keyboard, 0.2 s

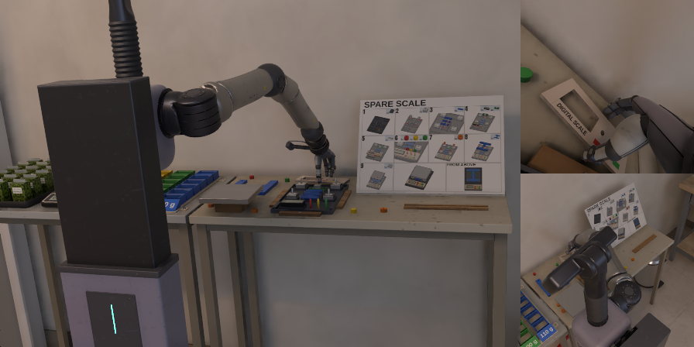R 170 531 1935, 0 100 0, 50 0 87, 64, tips 13 1 105, 20 77 105, 5 77 106, -8 34 55. Base. Camera 550, -2 25 97, 100 8 0

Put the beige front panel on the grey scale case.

> d1 f3
